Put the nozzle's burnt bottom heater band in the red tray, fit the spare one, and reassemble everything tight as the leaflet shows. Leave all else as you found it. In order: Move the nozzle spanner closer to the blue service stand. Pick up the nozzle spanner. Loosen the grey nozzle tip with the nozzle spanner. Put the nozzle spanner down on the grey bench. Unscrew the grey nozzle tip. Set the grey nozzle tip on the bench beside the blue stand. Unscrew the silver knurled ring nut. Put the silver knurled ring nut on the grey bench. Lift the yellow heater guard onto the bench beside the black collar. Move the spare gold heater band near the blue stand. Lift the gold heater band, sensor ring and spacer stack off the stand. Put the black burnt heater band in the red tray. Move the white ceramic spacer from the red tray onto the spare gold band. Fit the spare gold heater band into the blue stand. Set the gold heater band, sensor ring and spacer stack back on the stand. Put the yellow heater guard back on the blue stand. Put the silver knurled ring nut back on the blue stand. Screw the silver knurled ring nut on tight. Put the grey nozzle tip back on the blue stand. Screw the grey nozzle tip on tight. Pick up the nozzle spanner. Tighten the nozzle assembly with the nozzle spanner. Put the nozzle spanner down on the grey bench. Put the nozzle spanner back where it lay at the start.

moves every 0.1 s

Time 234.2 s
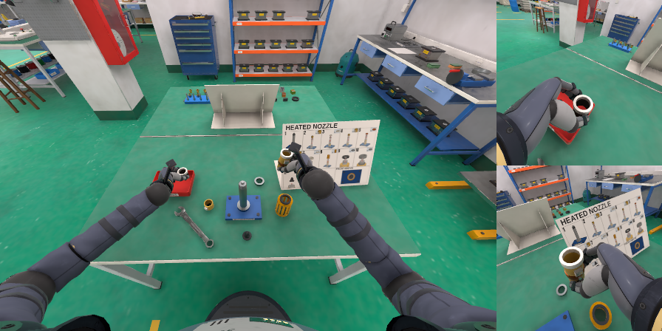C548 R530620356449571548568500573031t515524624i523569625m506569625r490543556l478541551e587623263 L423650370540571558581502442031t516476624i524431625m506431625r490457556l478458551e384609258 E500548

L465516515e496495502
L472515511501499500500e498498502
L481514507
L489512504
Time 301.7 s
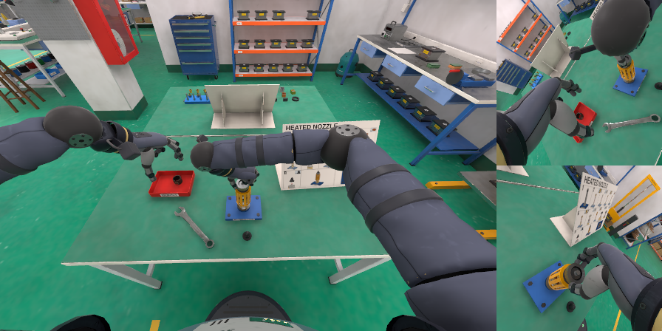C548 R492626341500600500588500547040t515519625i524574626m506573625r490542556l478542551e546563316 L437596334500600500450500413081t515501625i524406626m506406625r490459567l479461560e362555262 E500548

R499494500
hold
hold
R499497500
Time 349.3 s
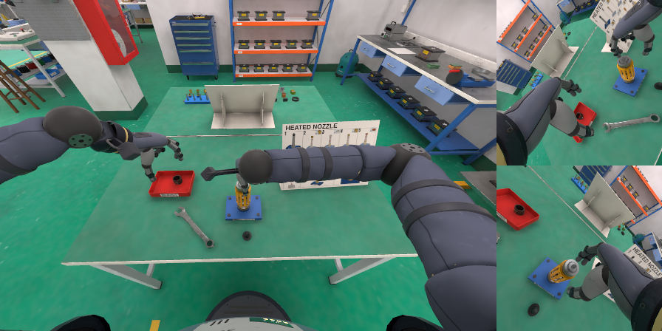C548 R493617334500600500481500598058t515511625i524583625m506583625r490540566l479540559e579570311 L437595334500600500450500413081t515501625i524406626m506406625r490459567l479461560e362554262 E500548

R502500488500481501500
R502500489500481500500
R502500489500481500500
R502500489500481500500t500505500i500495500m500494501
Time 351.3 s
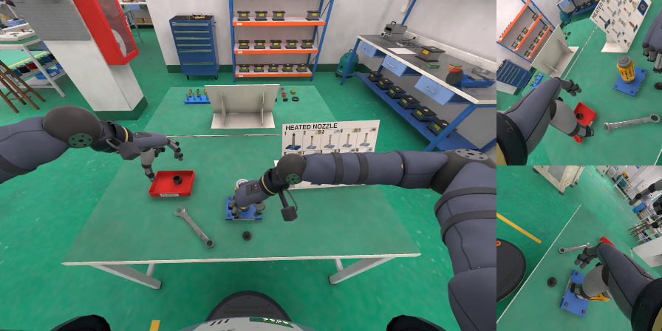C548 R496629312500600499400500495038t515521624i524573625m506573626r490540566l479540559e597568303 L437595334500600500450500413081t515501625i524406626m506406625r490459567l479461560e362554263 E500548

R500546500500481500500e487525502
R501545500500482500500e487525501
R501542500500483500500e487524500
R500536500501485501500e486521500
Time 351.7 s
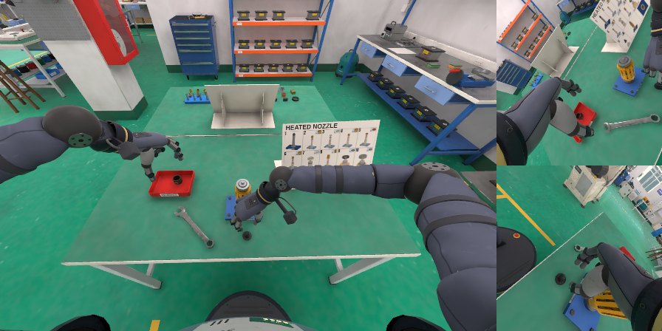C548 R496648312500600499405500469038t515521624i524573625m506573626r490540566l479540559e592578303 L437595334500600500450500413081t515501625i524406626m506406625r490459567l479461560e362554262 E500548

R500527500501488501500
R500517499500492500500
R500507500
R500501500
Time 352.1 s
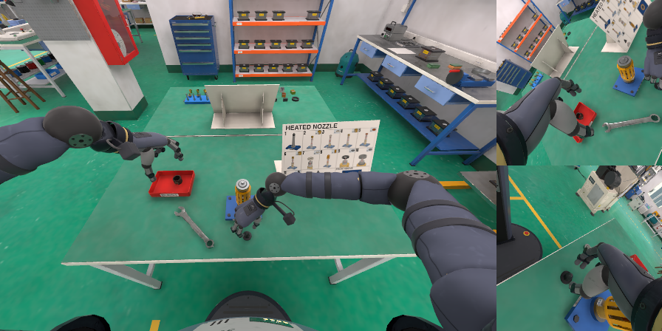C548 R496656312500600499409499458038t515521624i524573625m506573626r490540566l479540559e588583303 L437595334500600500450500413081t515501625i524406626m506406625r490459567l479461560e362554262 E500548

hold
hold
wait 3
R499506500500496500500t500503500i500499500m500498500
R498511500500493500500t500509498i500496499m500495498r500500498l500500499
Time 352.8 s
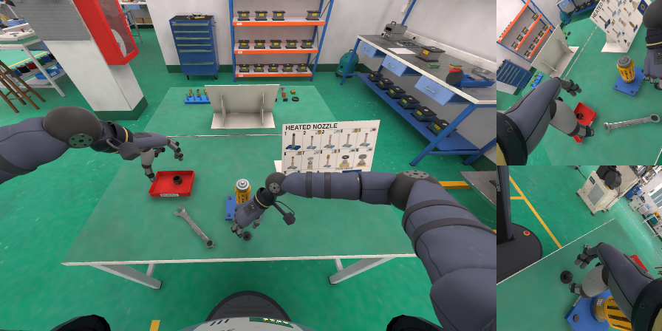C548 R496657312500600499410499456037t515521624i524573625m506572626r490540566l479540559e587584303 L437595334500600500450500413081t515501625i524406626m506406625r490459567l479461560e362554262 E500548

R498513500500492500500t500503499i500498499m500498499r499500500l500499500
R499512500501494500500t500498500i500499500m501501500
R499512499500497500500r500500501
R500513499500499500500m500501501
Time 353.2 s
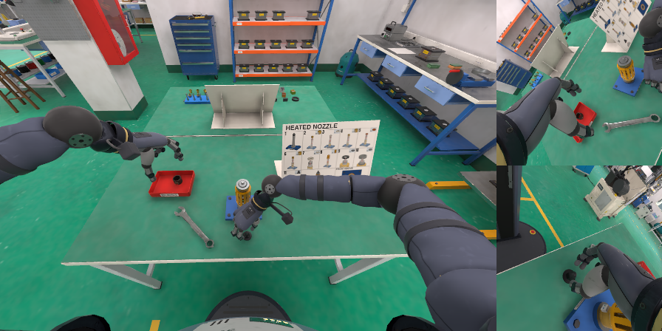C548 R495663312500600499414499448033t515523624i524571625m507571625r490540566l479539559e584587303 L437595334500600500450500413081t515501625i524406626m506406625r490459567l479461560e362554262 E500548

R500513500
R500512500
R500508500
hold
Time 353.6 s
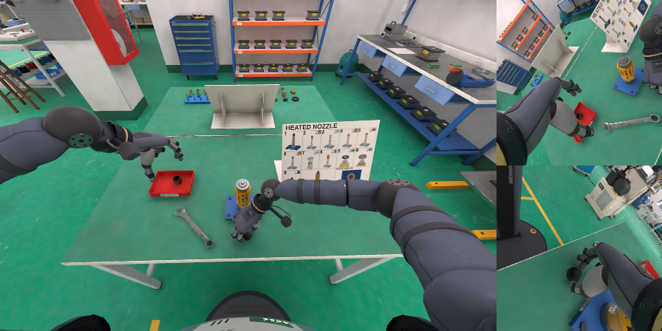C548 R495668312500600499415499448034t515522624i524571625m506571626r490540566l479539559e583590302 L437595334500600500450500413081t515501625i524406626m506406625r490459567l479461560e362554262 E500548

hold
Rt500503500i500497500m500495499
Rt500504500i500496500
Ri500496500m500495500
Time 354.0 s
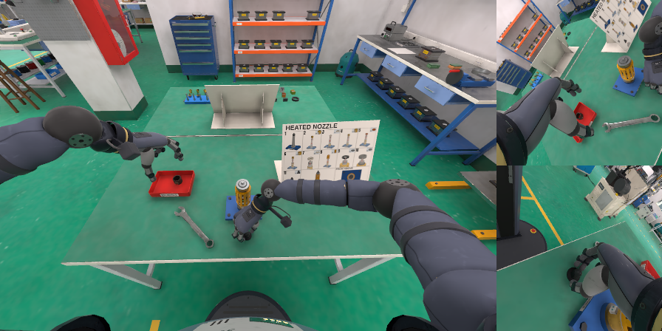C548 R495668312500600500415499448028t515525624i524568625m506567625r490540566l479539559e583590302 L437595334500600500450500413081t515501625i524406626m506406625r490459567l479461560e362554262 E500548

Rt500503500i500496500m500496500
Rt500503500i500496500m500496500
Rt500503500i500496500m500495500
Rt500503500i500496500m500496500
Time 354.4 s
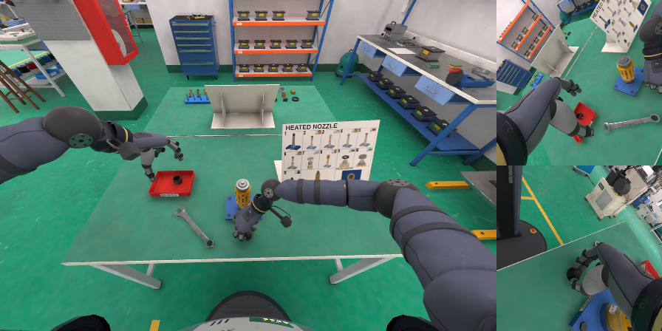C548 R495668312500600500415499448019t515528624i524563625m506562625r490540566l479539559e583590302 L437595334500600500450500413081t515501625i524406626m506406625r490459567l479461560e362554262 E500548

Rt500503500i500496500m500496500
Rt500503500i500496500m500495500
Rt500499500i500495500m501500500
Rt500504499i500498499m500499499
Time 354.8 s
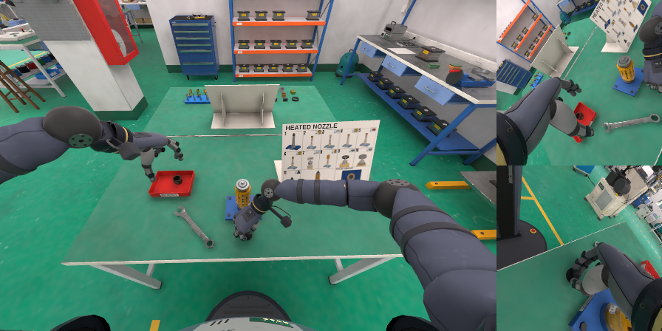C548 R495667312500600500415499448016t515529624i524560626m506559626r490540566l479539559e583590302 L437595334500600500450500413081t515501625i524406626m506406625r490459567l479461560e362554262 E500548

Rt501513496i499496498m500496497r500500497l500501498
Rt502518495i498495498m499493497l501500497
Rt501513496m500495498r500500497l501501497
Ri499493498m500495498r500500497l501501498
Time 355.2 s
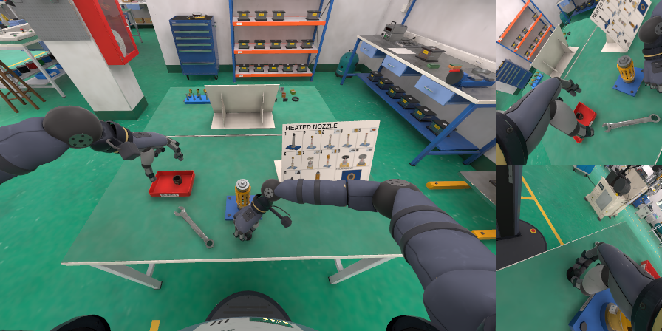C548 R495668312500600500415499448013t515532623i523561626m506558624r490540563l479540556e583590302 L437595334500600500450500413081t515501625i524406626m506406625r490459567l479461560e362554262 E500548

R500497500i499491497m500495498r500500497l501501498
R500494500r500500497l500500498
R500488500r500500497l500500498
R500486500e503490504
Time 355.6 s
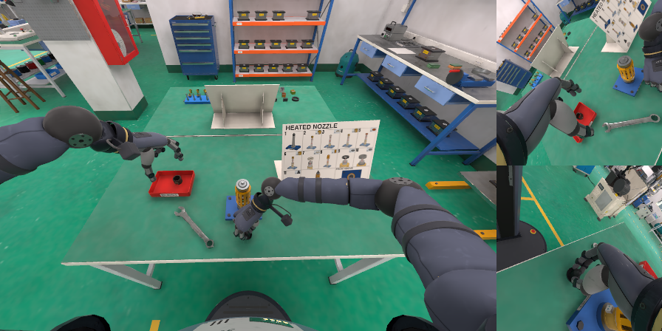C548 R495665312500600500415499448012t515532623i524560625m506558624r490540560l479540554e584589303 L437595334500600500450500413081t515501625i524406626m506406625r490459567l479461560e362554262 E500548

R500490500t502513496r500501497l500501498
Rt503515496i498491497m500494498
Rt503517495i498490496m500493497l500501498
Rr499501499
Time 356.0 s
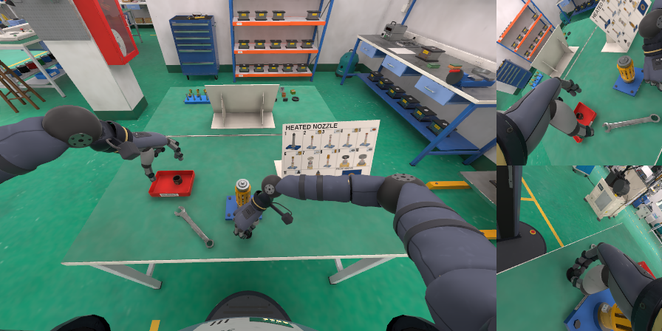C548 R495662312500600500415500448012t515532624i524560625m507558625r490541557l478541551e584586304 L437595334500600500450500413081t515501625i524406626m506406625r490459567l479461560e362554262 E500548

R500498500500499500500t502518494i498489496m499492497l500501499
R500486500500496500500r499501499
R500471500500493500500
R500459500500490500500
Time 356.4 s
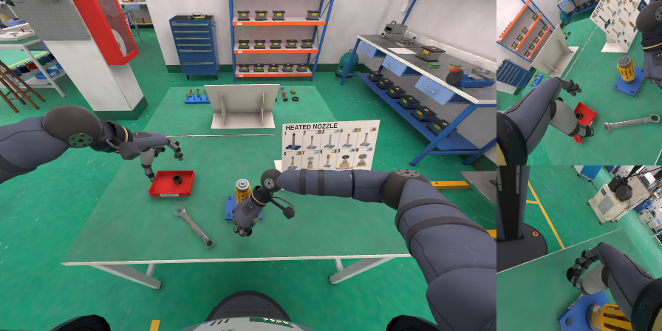C548 R495654312500600500419499442011t515533624i524560625m506557625r490542556l478542551e584584305 L437595334500600500450500413081t515501625i524406626m506406625r490459567l479461560e362554262 E500548

R500453499500487500500e498476510
R500450500500487500500e496473511
R500450500499487499500e495474510
R500450500499486500500e493476509
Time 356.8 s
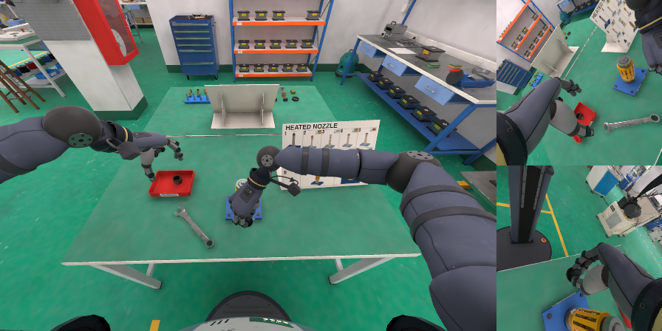C548 R495633312500600500431500427011t515533624i524560625m506557625r490542556l478542551e584573309 L437595334500600500450500413081t515501625i524406626m506406625r490459567l479461560e362554262 E500548

R500452501500486500500
R499460504500486500500
R499469506500486499500
R499480510499485499500
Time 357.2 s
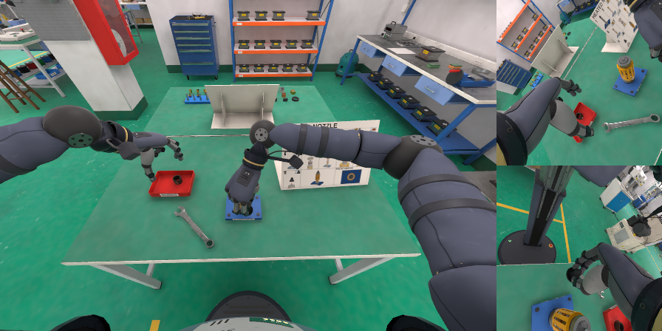C548 R495617314500600500448500414011t515533624i524560625m506557625r490542556l478542551e579565312 L437595334500600500450500413081t515501625i524406626m506406625r490459567l479461560e362554263 E500548

R498489513499483500500
R497495515500483500500
R497498516500483500500e475494507
R498500516500483500500
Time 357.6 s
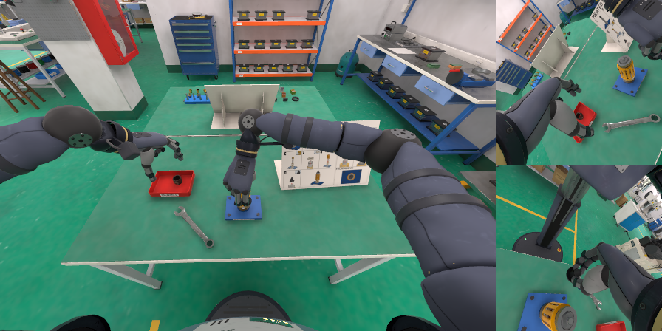C548 R494615320500600499472499404011t515533624i524560625m506557625r490542556l478542551e570564315 L437595334500600500450500413081t515501625i524406626m506406625r490459567l479461560e362554262 E500548

R498500516500483500500
R498500516501483499500
R498500516501482499500
R498500516500482500500
